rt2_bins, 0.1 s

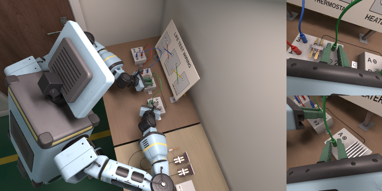R 525 -160 66, 64 53 -56, 64 -77 0, 17. L 606 -38 68, 79 -22 -57, -28 -96 -1, 18. Base. Camera 152 -481 1169, 30 32 -90, 79 -61 4

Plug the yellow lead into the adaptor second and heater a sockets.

0 128 128 128 128 128 128 196 128 128 128 128 128 128 196 128 128 128
